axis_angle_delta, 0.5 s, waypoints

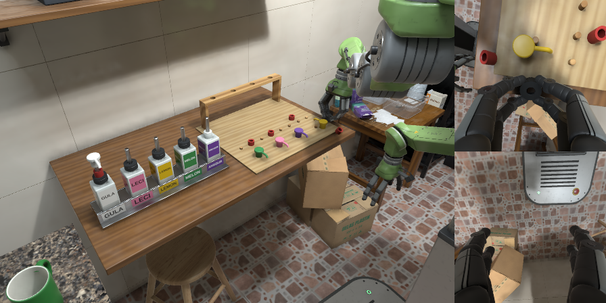R 251 -188 713, 0 0 -100, 0 100 0, 126, tips 18 -74 147, 18 74 147, -18 74 147, -18 -74 147. L 514 -145 931, -3 27 -96, 98 21 3, 13, tips 19 14 145, 18 -14 145, -18 -10 144, -18 11 144. Base. Camera -244 773 1584, 70 -41 -58, -53 -85 -3

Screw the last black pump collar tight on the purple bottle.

right rotation: -0.63 -0.76 0.15 0.2
left position: 0.3 2.6 5.2; rotation: -0.06 -0.02 1.00 14.8; gripper: 0.0; thumb: -0.1 -1.7 -0.8; index: 0.0 2.7 -1.4; middle: 0.0 1.9 -0.9; ring: 0.0 -2.3 -1.2
base: 0.0 0.0 0.0
